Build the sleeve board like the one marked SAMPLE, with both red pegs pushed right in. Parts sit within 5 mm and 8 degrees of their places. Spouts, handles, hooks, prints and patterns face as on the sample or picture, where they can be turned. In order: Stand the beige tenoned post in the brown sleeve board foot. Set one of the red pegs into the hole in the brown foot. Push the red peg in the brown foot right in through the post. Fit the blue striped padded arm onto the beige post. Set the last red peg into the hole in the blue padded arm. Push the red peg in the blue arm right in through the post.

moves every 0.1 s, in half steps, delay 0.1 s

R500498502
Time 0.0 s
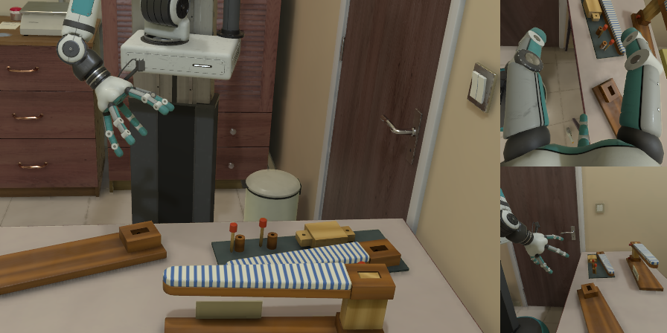C526 R445647599571567480442539428158t500410647i585472647m553573647r447573647l415472647e422518661

Ri502499499l498499499
Ri510497495l490497495
Ri519494489l481494489
Ri518494489l482494489
Ri516495489l484495489
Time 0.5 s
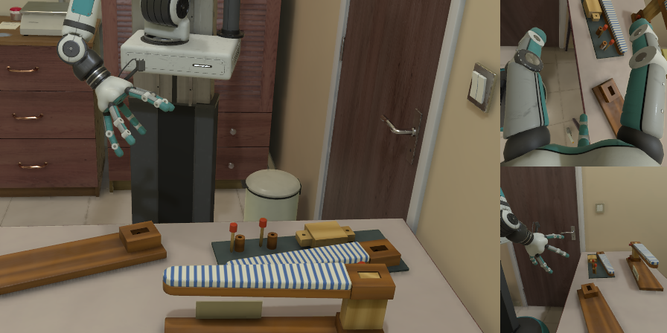C526 R445647599571567480442539428158t500410647i601467638m553573647r447573647l399467638e422518661

Ri512496491l488496491
hold
hold
hold
B500505500
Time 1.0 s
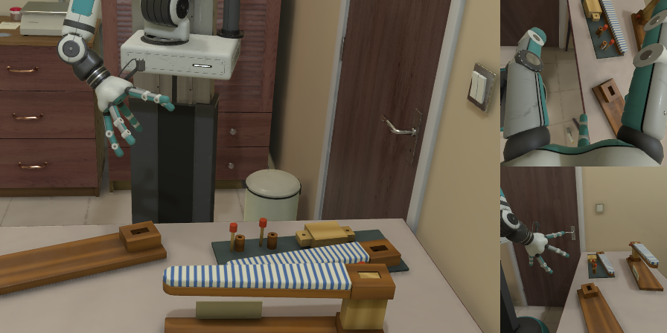C526 R445647599571567480442539428158t500410647i612463630m553573647r447573647l388463630e422518661

B500517500
B500532500
B500544500
B500550500
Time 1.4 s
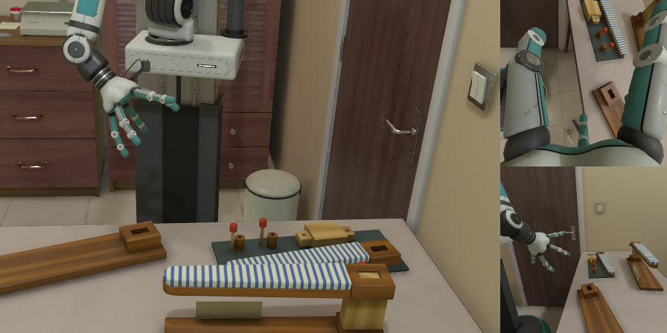C526 R453647598571567480442539428158t500410647i612464630m553573647r447573647l388464630e435518660

B500548500
B500540500
B500527501
hold
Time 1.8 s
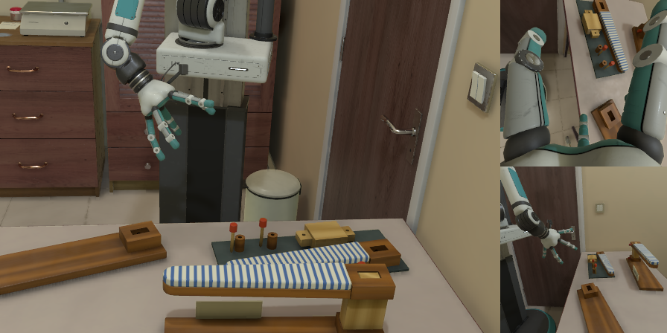C526 R473647597571568480442539428158t500410647i612464630m553573647r447573647l388464630e450518659

hold
hold
hold
hold
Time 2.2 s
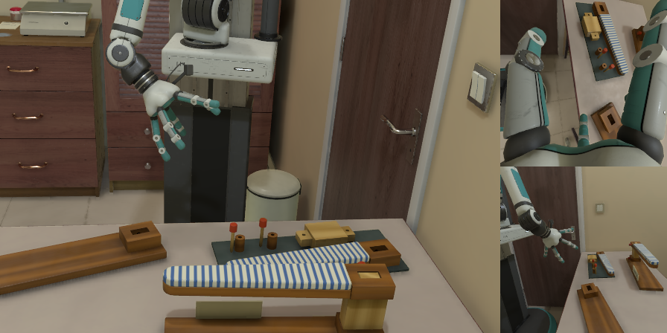C526 R473647597571567480442539428158t500410647i612464630m553573647r447573647l388464630e452518659

hold
hold
hold
hold
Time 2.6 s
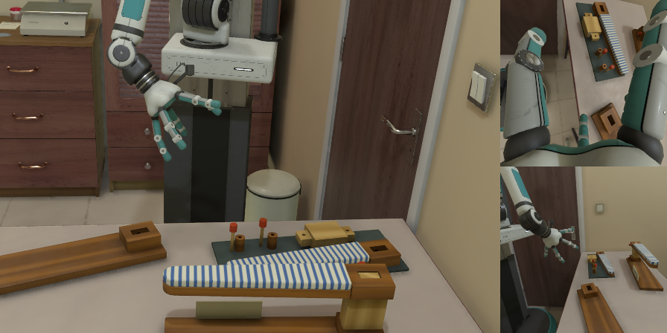C526 R475647597571567480442539428158t500410647i612464630m553573647r447573647l388464630e452518659

R514494498t500501500
R534488494502498500500t500505502i500500499m497496502r503496502l500500499
R553480489511496502500t500501500i501500499m499499500r501499500l499500499
R568472482517494505500t500502501m499498501r501498501
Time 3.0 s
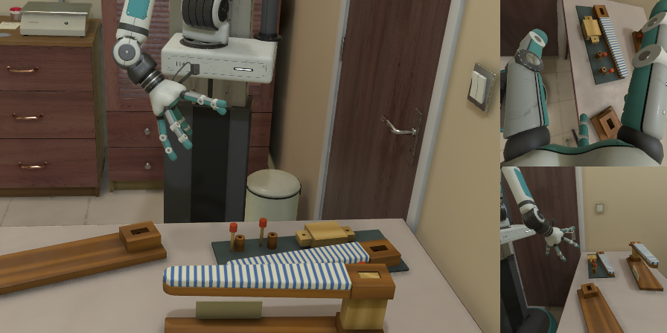C526 R481645595571568483443541429158t500413648i610464632m551571648r449571648l390464632e456517659

R581468478526492510500t500506502i500500499m497496502r503496502l500500499
R587466477533492515500t500499500i503499497m500501500r500501500l497499497
R590466479534492521500t500503501i502499498m498498501r502498501l498499498
R590466479531496525500t500506501i499500500m496495501r504495501l501500500
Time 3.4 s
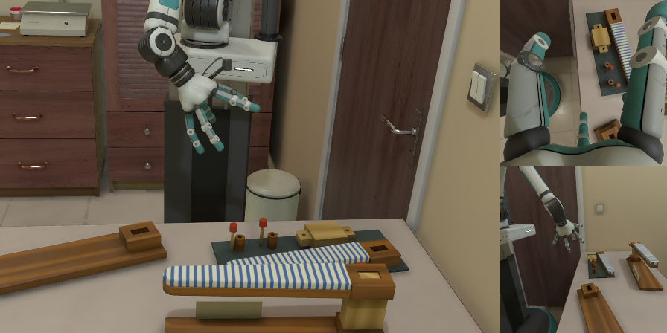C526 R497639591565576501443550435155t500415648i609465633m550570648r450570648l391465633e465516658

R594464478527500528500t500510502i495501504m495493502r505493502l505501504
R594464478522502533500i494502505l506502505
R594464478516506536500t500491497i508498492m505506497r495506497l492498492
R596464478510512537500i510497491l490497491
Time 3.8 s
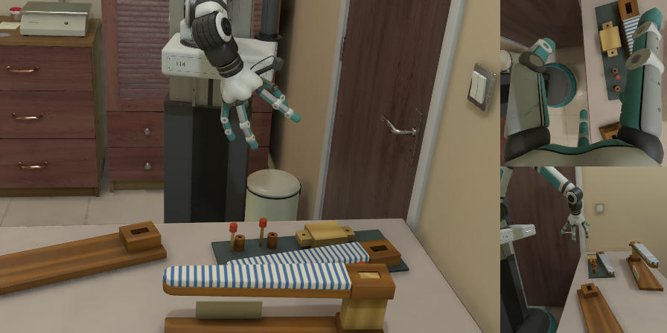C526 R520631585542589518429545445143t500421650i604466637m547565650r453565650l396466637e480517657

R596464478502516536500m505506497r495506497
R596464479496518535500i507498494l493498494
R594464482489520532500i504499496l496499496
R592466482483522529500
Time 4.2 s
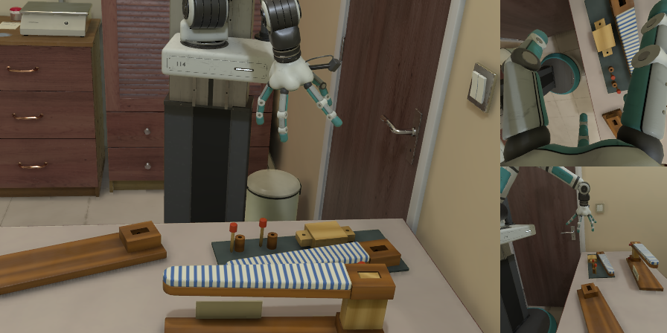C526 R539625580521597514415525454158t500412647i612464630m551571647r449571647l388464630e490518657

R590466482478526524500
R588466483475526519500
R580470484480520512500
R569476486485514505500
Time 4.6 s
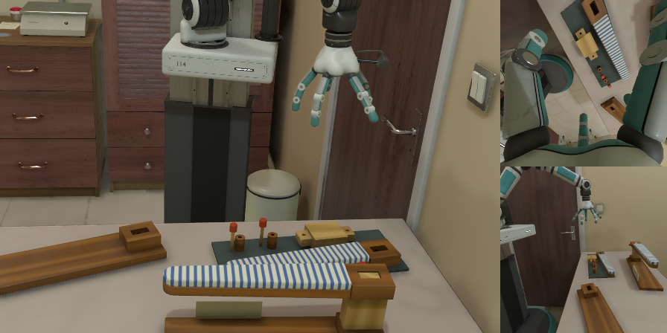C526 R560617575504600495405502469158t500412647i613464629m552571647r448571647l387464629e503522658

R551482487490508502500
R534488494
R514494500
R502498502500500498500
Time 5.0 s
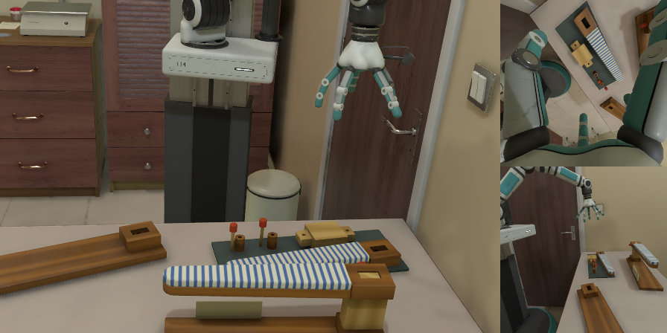C526 R569615573502600491404499472158t500412647i613464629m552571647r448571647l387464629e508525657

hold
hold
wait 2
R497496505
R495494505
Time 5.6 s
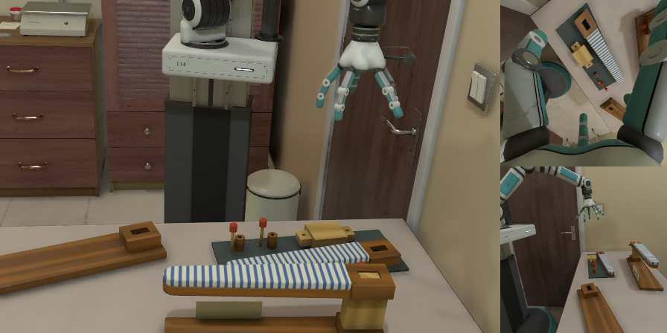C526 R569615573503599490404500473158t500412647i613464629m552571647r448571647l387464629e507524657

hold
hold
hold
R498500502
R498504502e502508500
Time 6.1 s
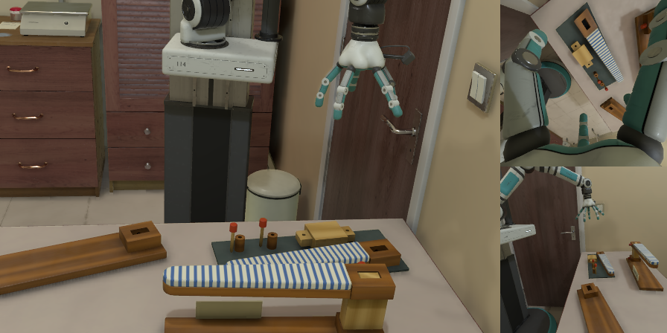C526 R568615573503599490404500473158t500412647i613464629m552571647r448571647l387464629e507524657

R498512502e502518500
R497522505e502526500
R497530505e502534500
R498536502e502540500
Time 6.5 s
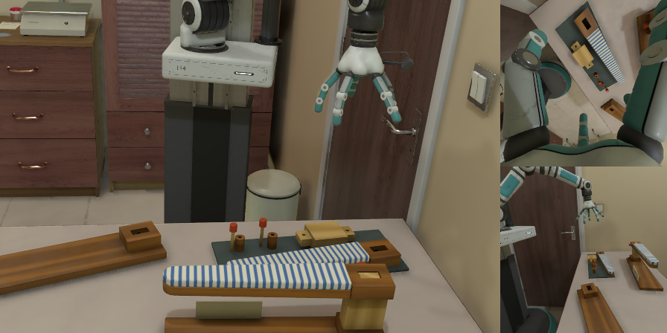C526 R568620573503599490404500473158t500412647i613464629m552571647r448571647l387464629e507529658

R498542502e504544497
R498546502e504544497
R498544502e504544497
R496540503e502542500
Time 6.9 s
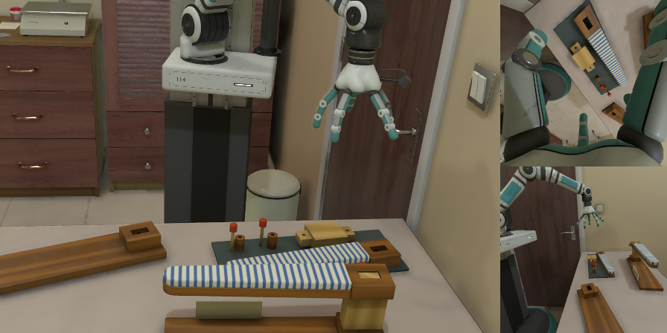C526 R568630573503600490404500473158t500412647i613464629m552571647r448571647l387464629e507538657

R496536503e502542500
R498536502e502542500
R498538502e504542499
R498538502e502542500
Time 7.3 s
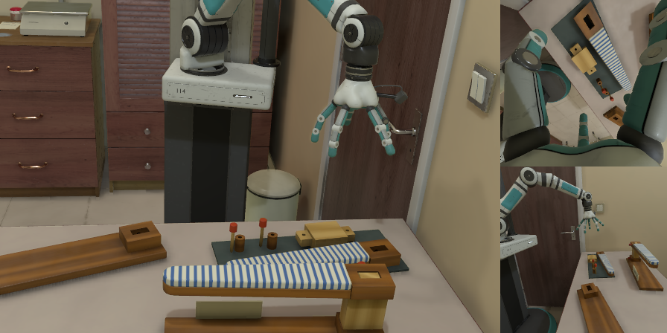C526 R568639573503599490404500473158t500412647i613464629m552571647r448571647l387464629e507547657

R498538502e502542500
R498536502e502542500
R498536502e502542500
R498534502e502542500
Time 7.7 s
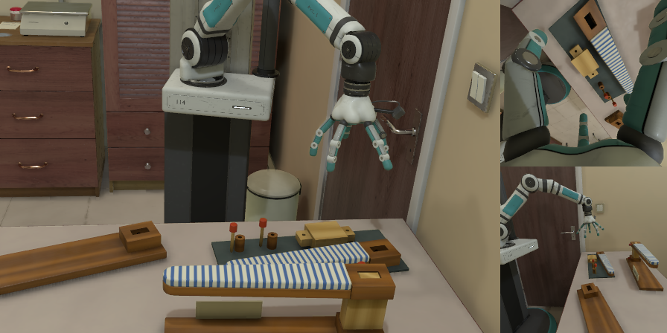C526 R568647573503599490404500473158t500412647i613464629m552571647r448571647l387464629e507554657

R498538502e502542500
R496538503e502542500
R496536503e502542500
R498538502e502542500
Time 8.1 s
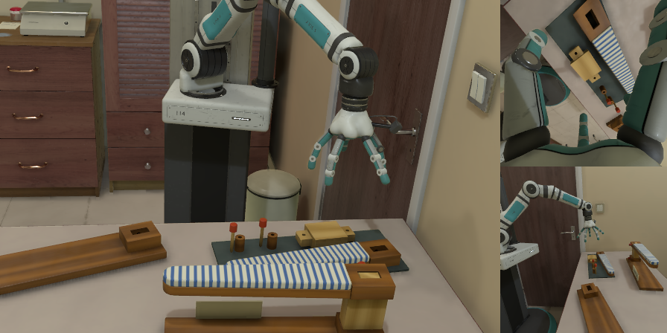C526 R568657573503599490404500473158t500412647i613464629m552571647r448571647l387464629e507565657

R498538502e502542500
R498538502e502542500
R498534502e502542500
R498538502e502544500
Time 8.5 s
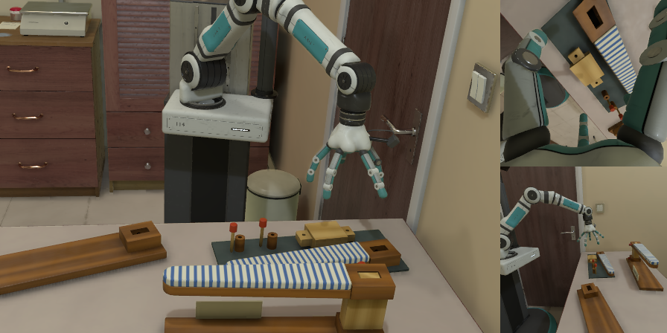C526 R568665573503599490404500473158t500412647i613464629m552571647r448571647l387464629e507571657

R498540502e502544500
R498540502e502544498
R498538500e502542500
R498538500e502542500
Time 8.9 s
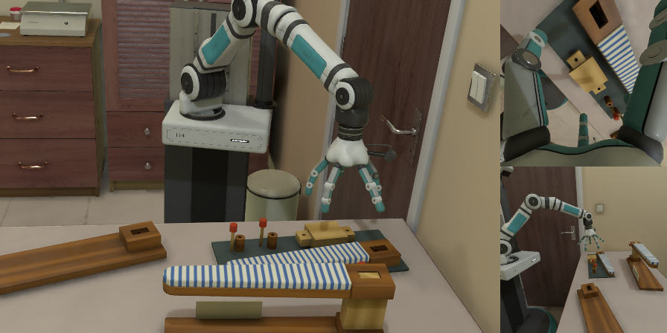C526 R568675573503599490404500473158t500412647i613464629m552571647r448571647l387464629e507583657

R498536502e502542500
R498538502e502542500
R498536502e502540500
R498530502e500538500
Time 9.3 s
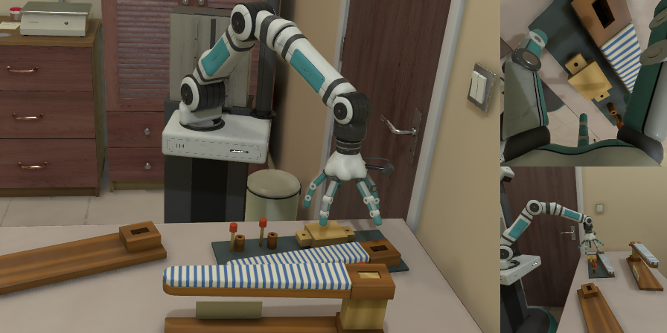C526 R568684573503599490404500473158t500412647i613464629m552571647r448571647l387464629e507592657

R498522502e500538502
R498514502e500526502
hold
hold
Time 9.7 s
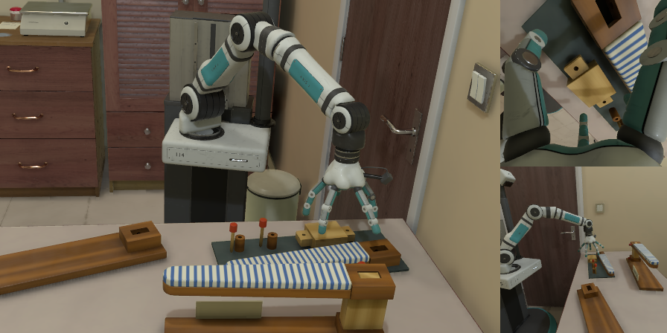C526 R568687573503599490404500473158t500412647i613464629m552571647r448571647l387464629e507597658

hold
hold
hold
R496508501
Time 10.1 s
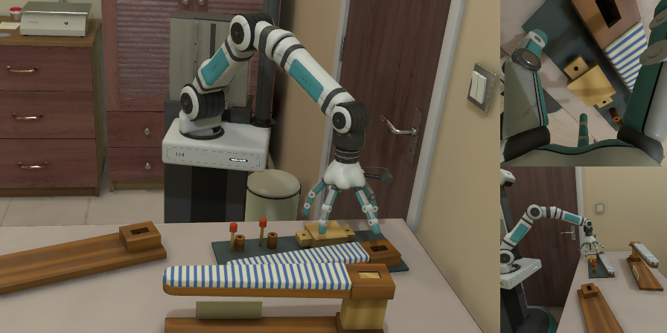C526 R568687573503599490404500473158t500412647i613464629m552571647r448571647l387464629e507597657

R496520501498500500500
R498530500
R498532500
R498528500
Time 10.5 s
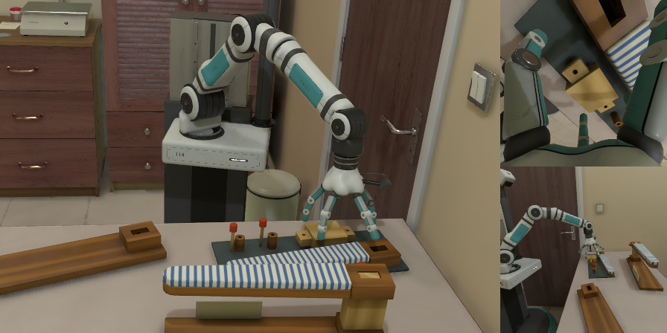C526 R568693573503599490404500473158t500412647i613464629m552571647r448571647l387463629e508598656

R498524500
R498520502
R498514502
R498506502
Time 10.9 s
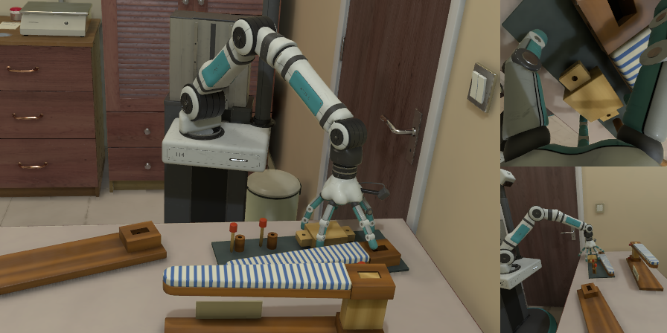C526 R568698572503599490404500473158t500412647i613464629m552571647r448571647l387464629e509599655

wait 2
Rt500502500m499499500r501499500
Rt500506500m497496500r503496500
Rt500509500m495493500r505493500
Rt500510500m494492500r506492500
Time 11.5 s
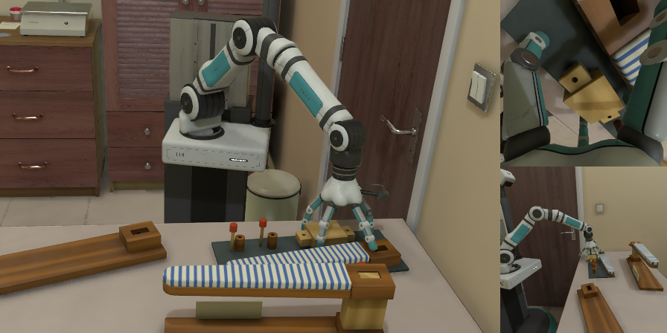C526 R568698572503599490404500473151t500416647i613464629m549568647r451568647l387464629e509599655

Rt500509500m494492500r506492500
Rt500506500m494492500r506492500
Rt500505500m501502500r499502500
R498498502t500505500r499504500
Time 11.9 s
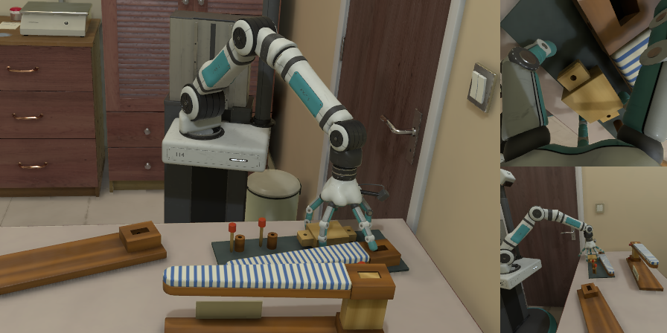C526 R568698572503599490404500473131t500427647i613464629m545559647r455559647l387464629e509599655

Rt500506500
Rt500507500
Rt500498500i499500501m497498500r503497500l501500501
Rt500505501i496501503m492490502r508490502l504501503
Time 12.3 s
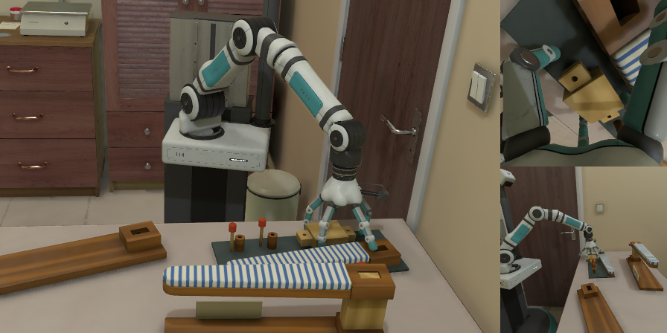C526 R568698572503599490404500473131t500435647i613464629m546563647r454563647l387463629e509599655

Rt500515500i494502505m487483502r513483502l506502505
Rt500524498i494502505m483479501r517479501l506502505
Ri494502505m484483500l506502505
Rt500515496i494502505m482484498r519484498l506502505
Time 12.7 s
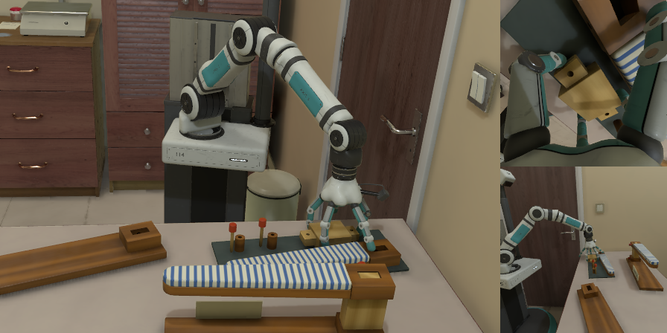C526 R568698572503599490404500473110t500446647i606466634m544551648r456552648l394466634e509599655

Ri494502504r519484498l506502504
Ri494502504l506502504
Ri494502504m481487499l506502504
Ri493502504r518486499l507502504
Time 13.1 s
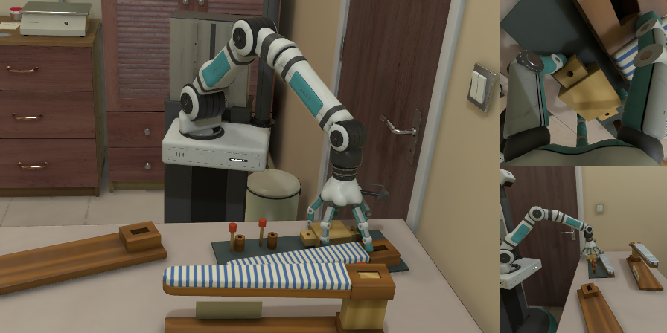C526 R568698572503599490404500473108t500446646i600468639m544550648r456550647l401468639e509599655

Rl507502504
R498492502i493502504l506502503
R498484502r519487499l505502503
R498476502
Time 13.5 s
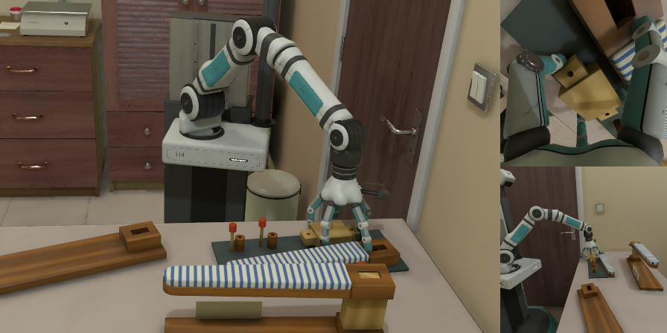C526 R568697573503599490404500473108t500446646i595469642m544550648r456550647l408470644e509599656

R498472500i495502503l503501502
R498476500
R498480502
hold
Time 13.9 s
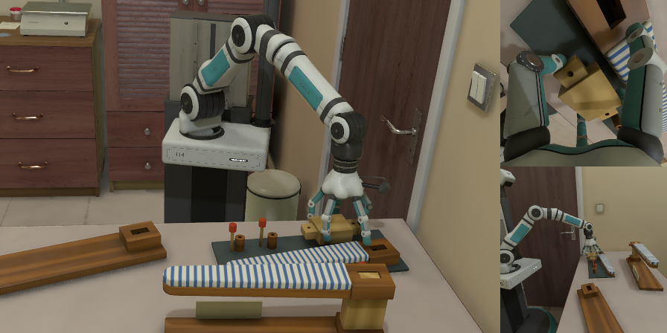C526 R568693572503599490404500473108t500446646i590471645m544550648r456550647l411471645e508598656

R498494502
Ri499500500m480488499
hold
R498494502
R496478501
R490460500500502498500t500514498r520488499
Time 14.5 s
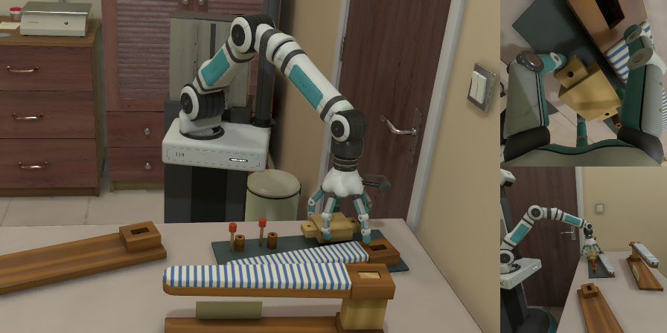C526 R568692572503599490404500473108t500446646i589471645m543550648r456550647l411471645e508597657

R467444498497506494500
R442436496494508489500
R424436493490514479500
R415440492487520470500
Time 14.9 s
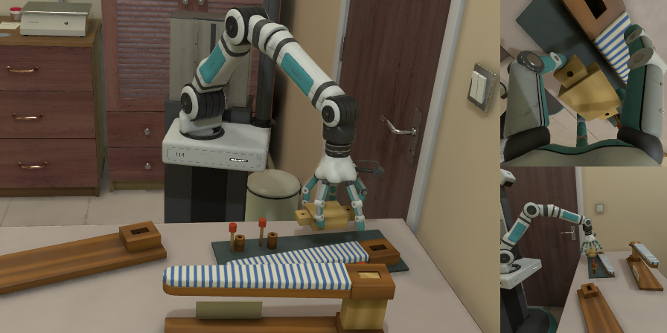C526 R562682571507599487403504476108t500446647i589471645m544550648r456550647l411471645e502592661

R415446492486524466500m479488499r521488499
R418450494486524466500
R420454493486524466500
R420454493484524466500
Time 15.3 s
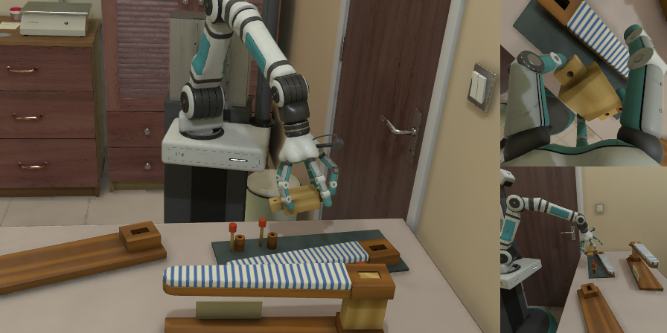C526 R544670569527593474404526491108t500446647i589471645m543550648r456550647l411471645e486582674

R417458492484524466500
R415460492486524466500
R413466493486524466500
R413470493484524466500r521489498
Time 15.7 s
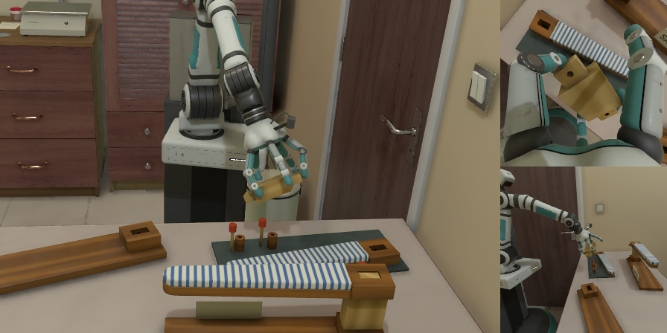C526 R525660566546577456415553505108t500446647i589471645m543550648r456550647l411471645e475577689

R413474493484524466500m479489498
R413476491486524466500
R413482491486524466500r522488499
R411488489484524466500
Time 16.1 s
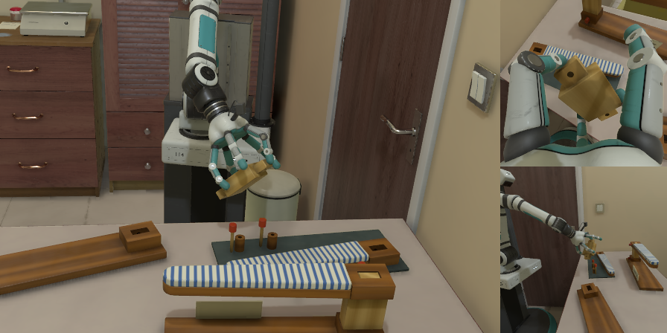C526 R506654564554558439433574511109t500447647i589471645m543551647r456551647l411471645e473576695

R411494491484524466500m479487499
R411498491484524466500
R411504489484526464500
R411510489486526464500m478487499r523488499
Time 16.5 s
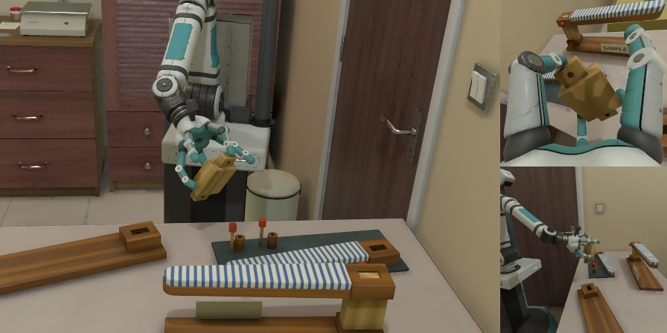C526 R487653561553536423457589512109t500447647i589471645m543551647r456551647l411471645e470576692

R411514489486524466500
R411514489484524466500
R407520490484524466500
R405524488487522470500
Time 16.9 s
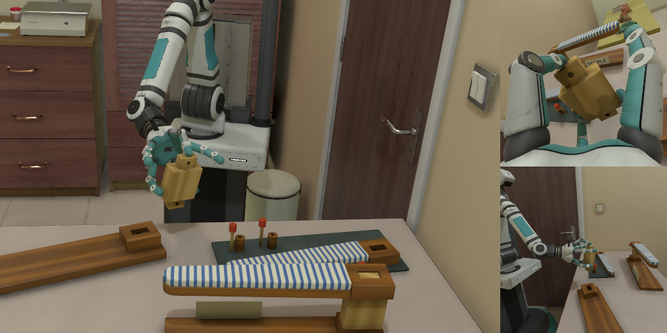C526 R467656558545513412484598506109t500447647i589471645m543551647r456551647l411471645e464579682

R411530489490516477500
R423534491494510487500m478488499
R453536496
R482530499r523488499
